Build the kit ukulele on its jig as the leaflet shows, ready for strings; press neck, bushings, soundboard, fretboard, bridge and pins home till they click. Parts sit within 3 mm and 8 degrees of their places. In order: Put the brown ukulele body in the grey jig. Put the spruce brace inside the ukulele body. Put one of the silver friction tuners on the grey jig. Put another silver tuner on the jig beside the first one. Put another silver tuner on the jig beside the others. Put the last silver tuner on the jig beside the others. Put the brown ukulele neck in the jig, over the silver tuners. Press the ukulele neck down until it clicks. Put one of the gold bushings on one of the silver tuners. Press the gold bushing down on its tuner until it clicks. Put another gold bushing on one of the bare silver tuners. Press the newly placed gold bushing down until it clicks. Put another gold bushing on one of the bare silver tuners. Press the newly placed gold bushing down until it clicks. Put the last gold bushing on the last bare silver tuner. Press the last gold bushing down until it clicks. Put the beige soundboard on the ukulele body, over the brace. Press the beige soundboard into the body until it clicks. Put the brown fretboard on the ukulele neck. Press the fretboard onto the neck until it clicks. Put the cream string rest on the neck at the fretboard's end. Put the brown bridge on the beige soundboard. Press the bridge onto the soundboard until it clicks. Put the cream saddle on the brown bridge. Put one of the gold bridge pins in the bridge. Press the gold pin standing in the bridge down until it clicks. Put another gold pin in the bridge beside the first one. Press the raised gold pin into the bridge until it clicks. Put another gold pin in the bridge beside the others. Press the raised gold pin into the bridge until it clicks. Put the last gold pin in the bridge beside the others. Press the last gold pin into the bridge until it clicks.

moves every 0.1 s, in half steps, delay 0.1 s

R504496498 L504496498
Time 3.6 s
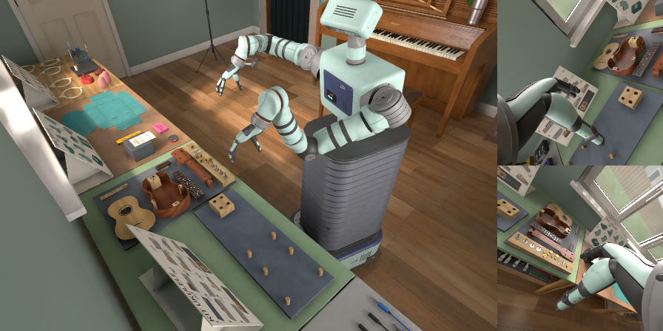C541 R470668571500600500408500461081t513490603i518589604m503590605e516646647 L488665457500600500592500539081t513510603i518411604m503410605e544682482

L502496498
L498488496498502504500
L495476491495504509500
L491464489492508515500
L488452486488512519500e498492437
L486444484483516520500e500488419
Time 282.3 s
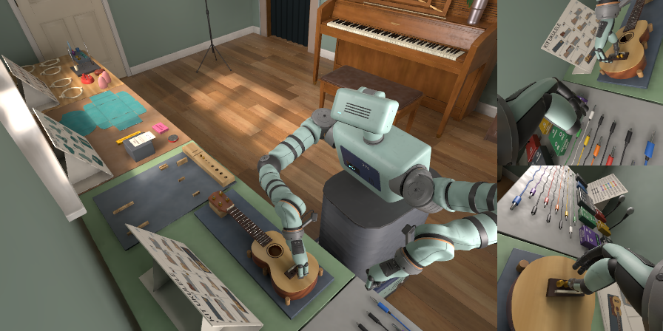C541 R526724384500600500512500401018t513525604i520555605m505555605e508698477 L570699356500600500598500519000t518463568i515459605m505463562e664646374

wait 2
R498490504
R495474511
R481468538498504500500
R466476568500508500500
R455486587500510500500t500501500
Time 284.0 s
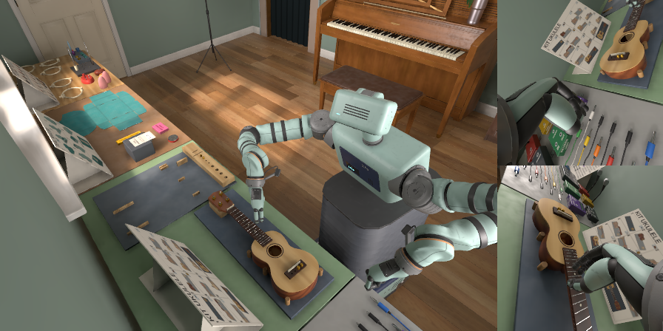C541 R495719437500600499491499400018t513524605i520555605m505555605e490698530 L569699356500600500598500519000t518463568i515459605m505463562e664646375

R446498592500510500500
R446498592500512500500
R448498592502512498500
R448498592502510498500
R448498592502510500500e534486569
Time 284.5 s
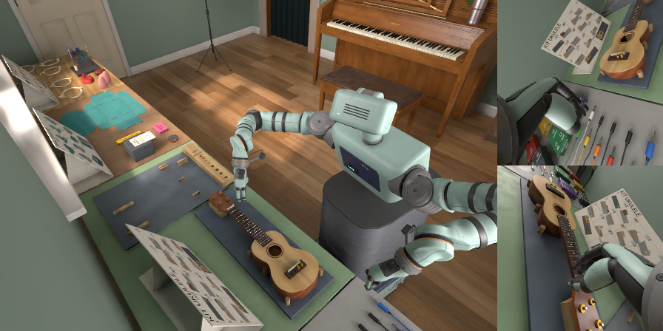C541 R480719462500600499480499402018t513524605i520555605m505555605e496695555 L569699356500600500598500519000t518463568i515459605m505463562e664646374

R448498592502512500500e535486561
R448498592500512500500
R448498592500510500500
R449498590502510500500
R449496590502510500500
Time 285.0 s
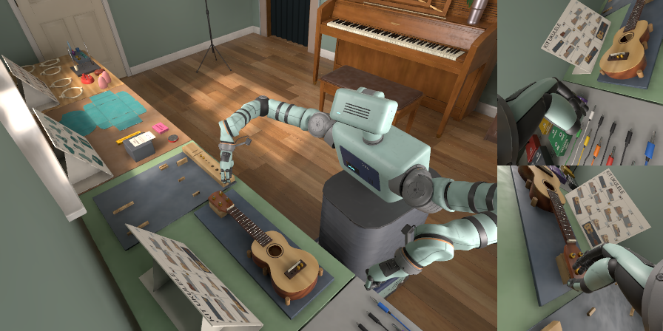C541 R465719488500600499471499404018t513524605i520555605m505555605e506688573 L569699356500600500598500519000t518463568i515459605m505463562e664646374

R451496591502512500500
R451498591502512500500
R450498593502510500500
R450498593502510500500
R450498593502512500500
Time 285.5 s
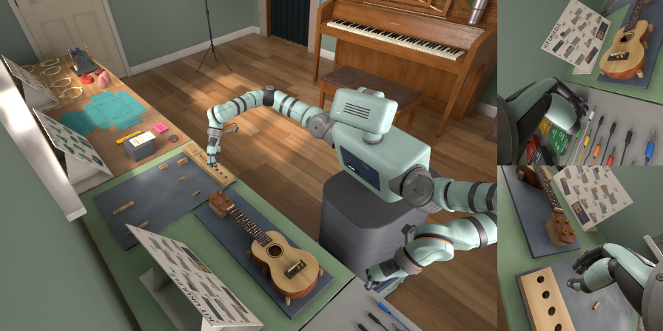C541 R450719513500600499461500408018t513524605i520555605m505555605e514681581 L569699356500600500598500519000t518463568i515459605m505463562e664646374

R451502591502512500500
R451510589500510502500
R456528579500510502500
R464544568502508500500
R474544549502506500500
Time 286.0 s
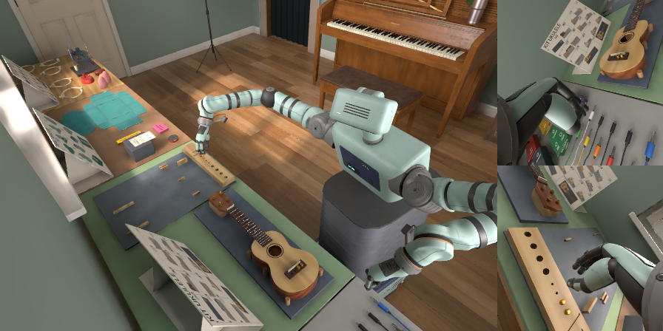C541 R436722537500600499452499412018t513524605i520555605m505555605e514685581 L569699356500600500598500519000t518463568i515459605m505463562e664646374

R486536531502504500500
R496518514
R502504502502502500500
hold
R502496500
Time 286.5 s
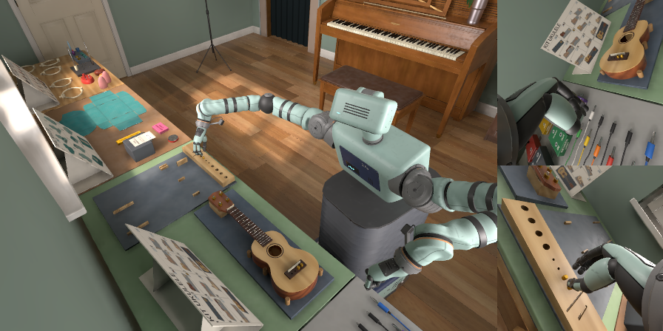C541 R431730545500600499449500414018t513524605i520555605m505555605e513691580 L569699356500600500598500519000t518463568i515459605m505463562e664646374

R502496500
R504500498
R506512499
R506524497
R504526497
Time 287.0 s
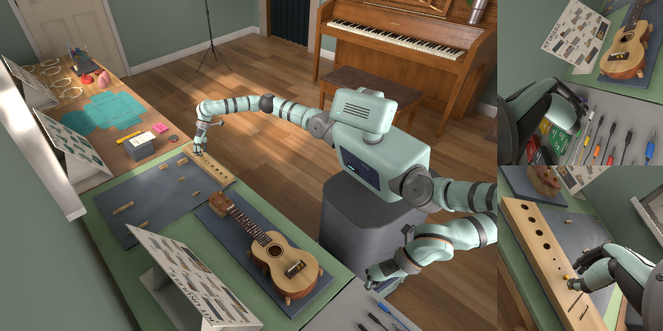C541 R432732545500600500449500414018t513524605i520555605m505555605e513691580 L569699356500600500598500519000t518463568i515459605m505463562e664646374

R504522498
R504512500
hold
hold
hold
hold
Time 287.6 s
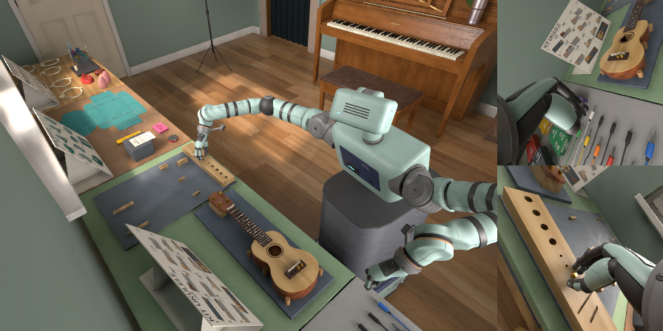C541 R432737544500600500449500414018t513524605i520555605m505555605e513694580 L569699356500600500598500519000t518463568i515459605m505463562e664646374

R504496500
R506496499
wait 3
R502496500t500507500i500494500m500495500
R502498502
R502498502t500507500i500494500m500495500
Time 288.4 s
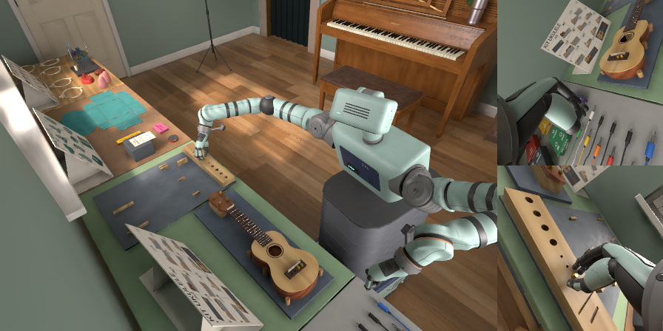C541 R432737544500600500449500414016t513525605i520554606m505554605e513694581 L569699356500600500598500519000t518463568i515459605m505463562e664646374

R502496500t500507500i500494500m500495500
Rt500506500i500494500m500495500
Rt500501499i500494499m500499499
Rt500506497i499498498m500498498
Rt501509496i499499498m500497497
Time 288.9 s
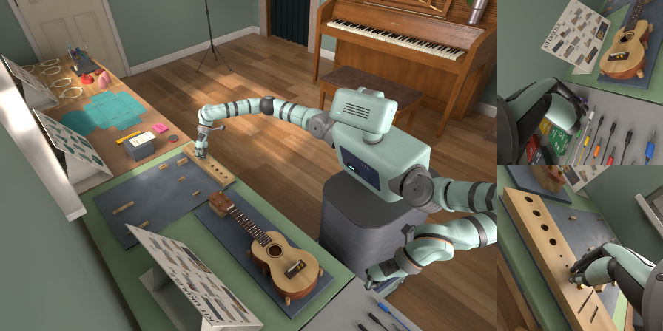C541 R432737544500600500449500414003t513532606i521545606m505549606e513694580 L569699356500600500598500519000t518463568i515459605m505463562e664646374

Ri499500500m500497499
Rt501506499i499499500
Rt500505499
hold
R502494500
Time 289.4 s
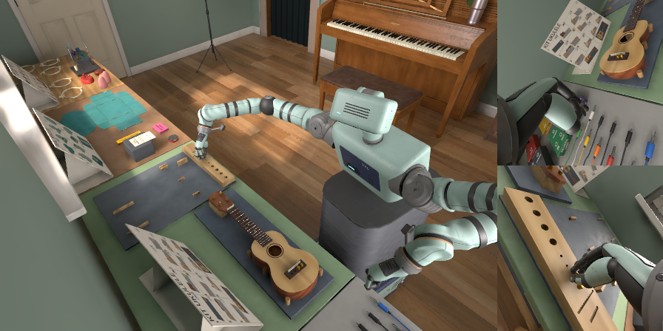C541 R432737544500600500449500414002t513533605i520546606m505549606e513694580 L569699356500600500598500519000t518463568i515459605m505463562e664646374

R502482500
R504466498
R509450489500498500500
R517440478500496500500
R529434457500494500500m500496498
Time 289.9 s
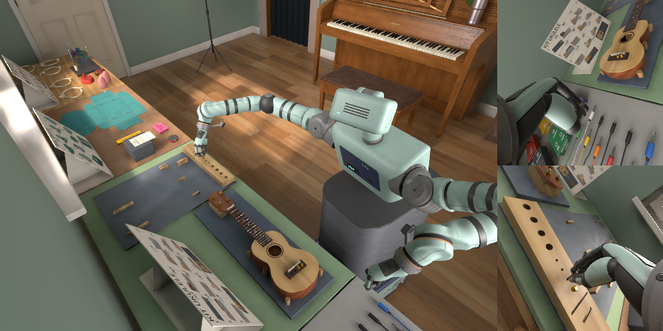C541 R433731543500600500449500414002t513533605i520546606m505549606e513691581 L569699356501600500598499519000t518463568i515459605m505463562e664646374

R540438436500492500500t500506498
R548458421500492500500t500507498i500497499
R553478414498490500500
R555492410498488500500e497490496
R556496408498488500500
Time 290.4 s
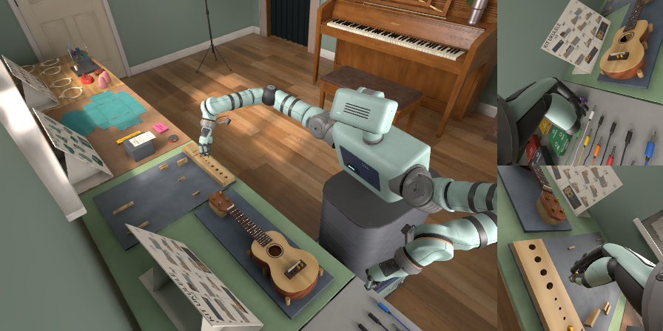C541 R443718525500600501456501410002t513533605i521546605m505549605e515682582 L569699356501600500598499519000t518463568i515459605m505463562e664646374

R557496408498488500500
R557496408498488500500
R556498408498488500500
R556498406498488500500
R556498406498488500500
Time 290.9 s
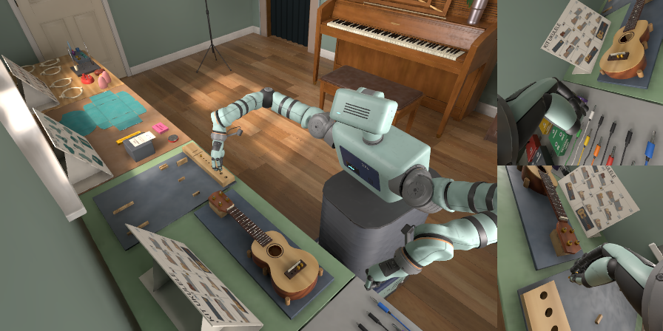C541 R458718500499600501466501406002t513534605i521546605m505549605e511684578 L569699356501600500598499519000t518463568i515459605m505463562e664646374

R554496406498488500500
R556496408498488500500
R556496408498488500500
R556498408498488500500
R555496410498490500500
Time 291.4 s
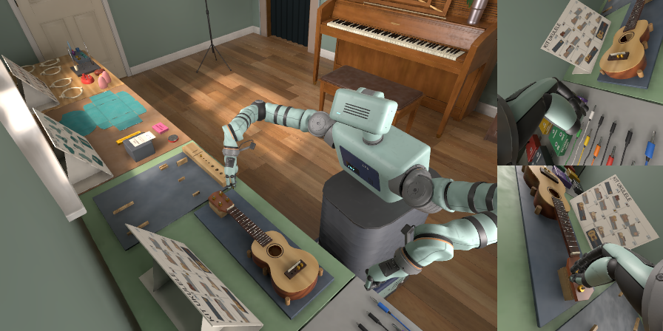C541 R473718474500600501477501403002t513534605i521546605m505549605e500692564 L569699356501600500598499519000t518463568i515459605m505463562e664646374

R553496410498490500500
R553496410498488500500
R555496410498488500500
R555498410498488500500
R553498410498488500500
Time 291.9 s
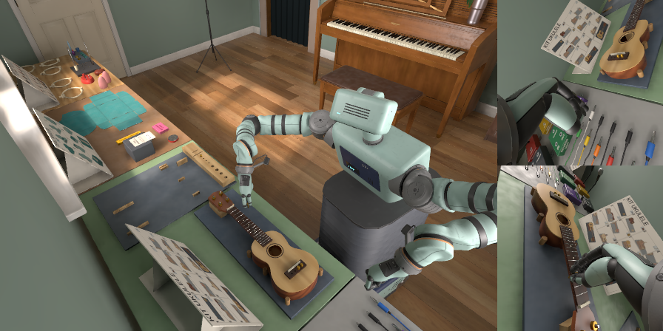C541 R488718448500600501487500401002t513534605i521546605m505549605e492696541 L569699356501600500598499519000t518463568i515459605m505463562e664646374

R553496410498490500500e494516401
R553496410498490500500
R553498410498488500500
R553496412498488500500
R553496412498490500500
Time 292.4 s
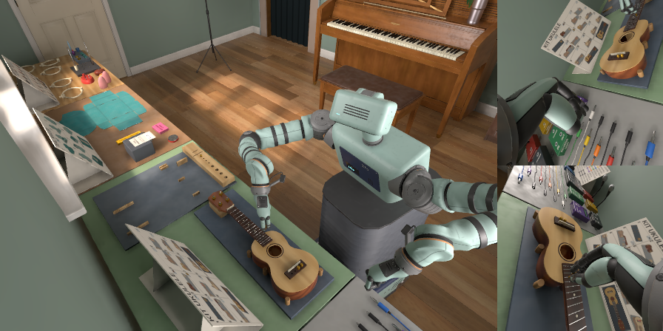C541 R503718422500600501498501400002t513534605i521546605m505549605e491698514 L569699356501600500598499519000t518463568i515459605m505463562e664646375

R553498412498490502500
R553498412498488502500
R551498413498490500500
R546500421498490500500
R536504440496492500500
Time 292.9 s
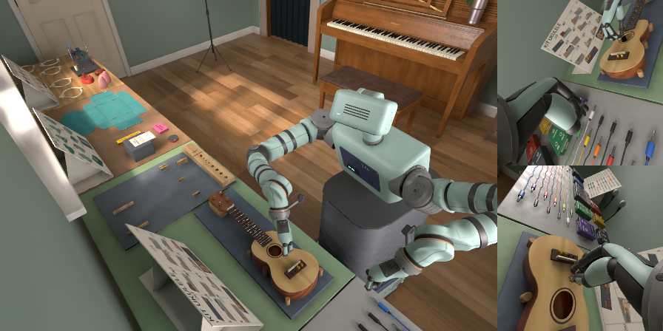C541 R518719397500600501509501400002t513534605i521546605m505549605e499696488 L569699356500600500598500519000t518463568i515459605m505463562e664646375

R525506461496496500500
R510504481498498500500
R502500496
hold
hold
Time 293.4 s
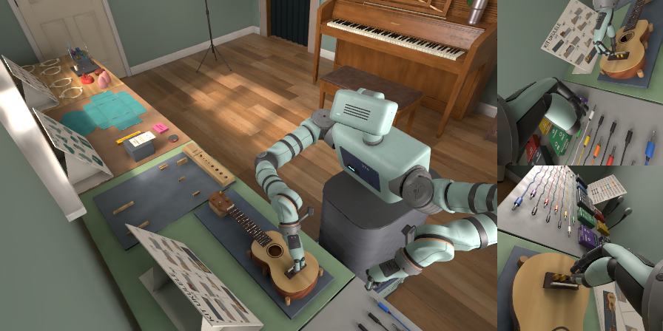C541 R524720387500600501513501401002t513534605i521546605m505549605e505695479 L569699356500600500598500519000t518463568i515459605m505463562e664646375

hold
hold
R498496504
hold
R498498504
R500498504
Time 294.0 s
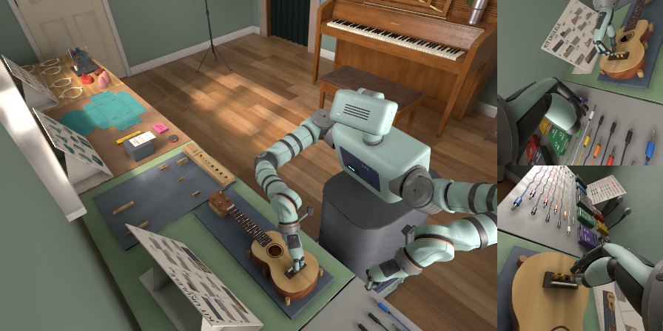C541 R523720387500600500513500401002t513534605i521546605m505549605e505696479 L569699356500600500598500519000t518463568i515459605m505463562e664646375

hold
hold
R502496502498500502500t501506498i499498499m500495498
R502498504496500503500
R502502504496500503500
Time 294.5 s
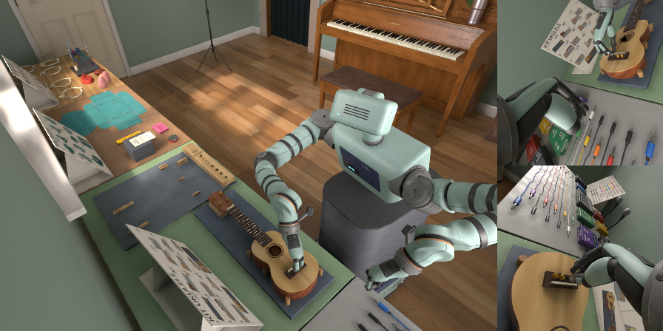C541 R523720387499600499513499401002t513533605i521546605m505549605e505696479 L569699356500600500598500519000t518463568i515459605m505463562e664646375

R502504504
R500506504
R500508502
R502508502
R502508502
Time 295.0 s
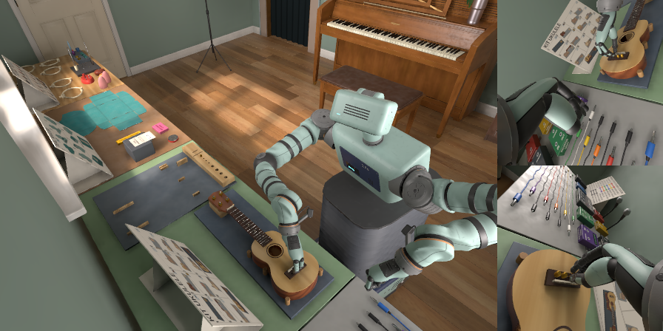C541 R523723387498600498513498401002t513533605i520546605m506549605e505698480 L569699356500600500598500519000t518463568i515459605m505463562e664646375

R502508504
hold
hold
hold
R500498502t500503499i500499500m500498499
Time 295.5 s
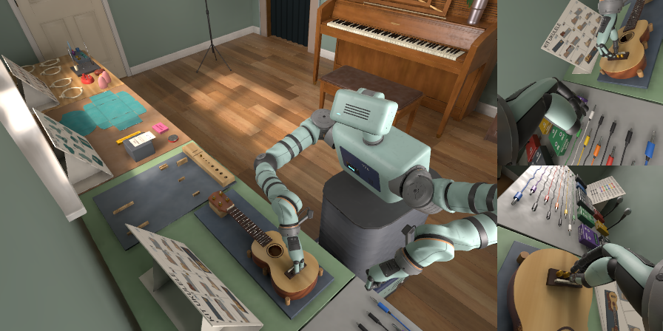C541 R523724387498600497513498401002t513533605i520546605m506549605e505699481 L569699356500600500598500519000t518463568i515459605m505463562e664646374

R502496502t500499500i500501500m500501500
hold
R502494504t500498500i500502500m500502500
R500480502t500498500i500503500m500503500
R500468496t500497500i500504500m500504500
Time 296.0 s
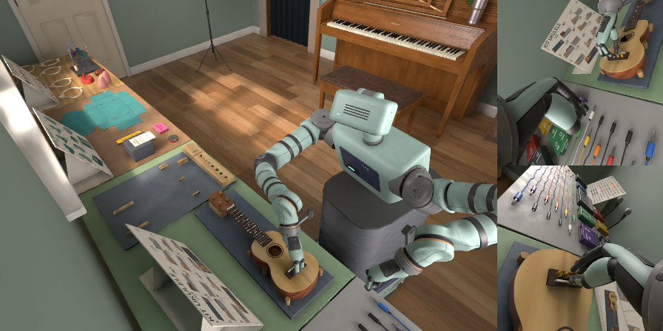C541 R523723387498600498513498401006t513531605i521548605m506551605e505698481 L569699356500600500598500519000t518463568i515459605m505463562e664646374

R502474482502502498500t500493500i500506500m500506500
R501488472504502497500m500503500
R500496480m500501500
Rm500499500
hold
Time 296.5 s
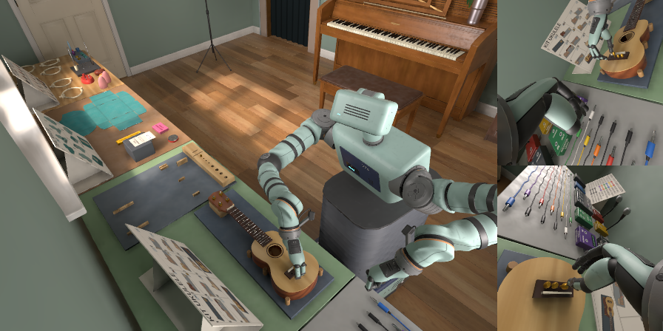C541 R523719382500600500512500401018t513525605i521554605m506556605e508694475 L570699356500600500598500519000t518463568i515459605m505463562e664646375

Rm500499500
R502498504
R500504504
R497510506
R500512504
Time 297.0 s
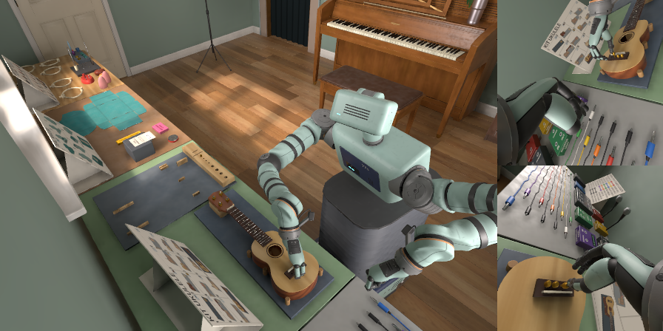C541 R523720382499600500512500401018t513524605i521554605m506555605e508695475 L569699356500600500598500519000t518463568i515459605m505463562e664646375

R502512502t499500500
R502514500
R500518500t499499500
R500516500t499498500
R500518502t499497500
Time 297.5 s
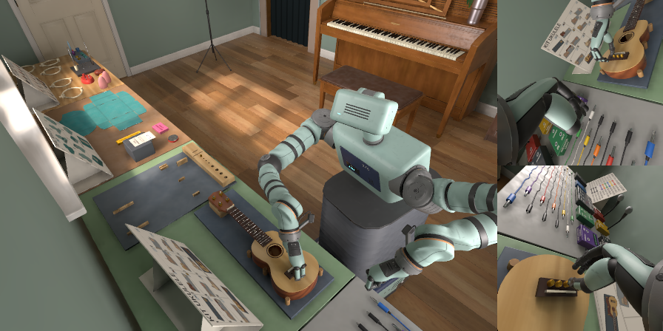C541 R523723382500600500512500401015t513527604i521554605m506555605e508696476 L570699356500600500598500519000t518463568i515459605m505463562e664646374

Rt499496500
hold
Rt499495501
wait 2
R497488506t500495502
R494470513t500494502
